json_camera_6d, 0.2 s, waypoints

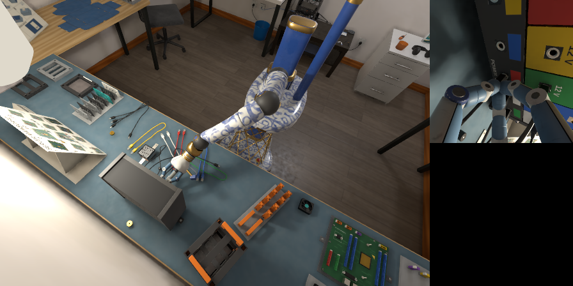R -231 178 906, -67 74 8, -59 -47 -65, 0, tips 0 -10 146, 4 2 147, -9 1 145. Base. Camera 953, 7 -52 -85
{"arm": {"position": [-0.231, 0.178, 0.906], "rotation": [0.444, 0.484, -0.754, -0.591, -0.474, -0.652], "gripper": 0.000, "thumb": [0.000, -0.010, 0.146], "index": [0.004, 0.002, 0.147], "middle": [-0.009, 0.001, 0.145]}, "base": [0.000, 0.000, 0.000]}

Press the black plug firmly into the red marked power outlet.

{"arm": {"position": [-0.229, 0.180, 0.906], "rotation": [0.454, 0.473, -0.755, -0.586, -0.480, -0.653], "gripper": 0.000, "thumb": [0.000, -0.003, 0.143], "index": [-0.004, -0.002, 0.142], "middle": [-0.001, 0.001, 0.142]}, "base": [0.001, 0.000, 0.000]}
